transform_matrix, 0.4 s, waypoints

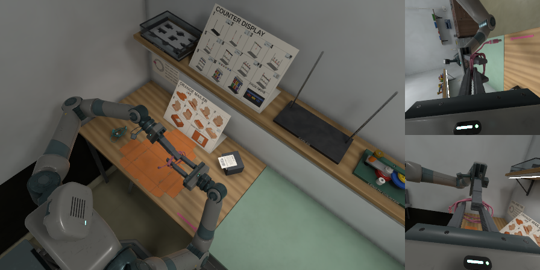R 527 14 1233, -1 100 -1, 100 1 1, 40. L 534 -7 1253, 0 -93 -38, 0 38 -93, 6. Base. Camera 70 -391 2308, 49 29 -82, 64 -76 11
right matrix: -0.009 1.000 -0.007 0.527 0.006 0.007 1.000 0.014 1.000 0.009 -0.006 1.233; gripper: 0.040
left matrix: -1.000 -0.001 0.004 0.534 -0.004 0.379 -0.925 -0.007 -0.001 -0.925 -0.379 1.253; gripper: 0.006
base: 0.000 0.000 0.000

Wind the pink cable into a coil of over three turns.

right matrix: -0.006 1.000 -0.003 0.528 0.006 0.003 1.000 0.014 1.000 0.006 -0.006 1.225; gripper: 0.041
left matrix: -1.000 0.000 0.003 0.533 -0.002 0.376 -0.927 -0.006 -0.001 -0.927 -0.376 1.254; gripper: 0.000
